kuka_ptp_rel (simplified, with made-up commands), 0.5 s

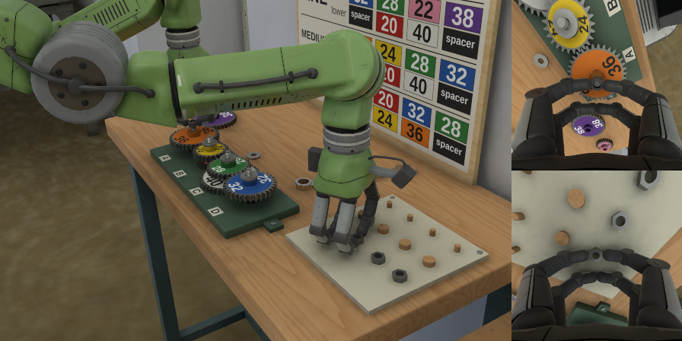R joints 20 -9 55 45 144 111 -87, 481 -345 6, 0 0 -100, -87 -50 0, 17, tips 18 -17 130, 18 16 130, -18 7 131, -18 -7 131. L joints -23 -6 26 92 120 147 114, 425 55 64, 0 0 -100, -87 49 0, 13, tips 18 15 130, 18 -15 130, -18 -6 126, -18 6 126. Torso joints 808. Base. Camera 92 -864 466, 39 79 -47, 88 -47 -7

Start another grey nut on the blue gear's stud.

R: GRIP(0.0)
R: SET_thumb({thumb_x 0.0, thumb_y 5.5, thumb_z -2.0})
R: SET_index({index_x 0.0, index_y -7.4, index_z -2.6})
R: SET_middle({middle_x 0.0, middle_y -3.1, middle_z -2.8})
R: SET_ring({ring_x 0.0, ring_y 3.1, ring_z -2.9})
L: PTP_REL {A1 -1.94, A2 -1.43, A3 7.89, A4 -8.96, A5 3.74, A6 -4.90, A7 -56.96}
L: GRIP(0.0)
L: SET_thumb({thumb_x 0.2, thumb_y -0.7, thumb_z 0.0})
L: SET_index({index_x 0.0, index_y 0.0, index_z 0.6})
L: SET_middle({middle_x 0.0, middle_y -1.0, middle_z 2.7})
L: SET_ring({ring_x 0.0, ring_y 0.6, ring_z 2.7})
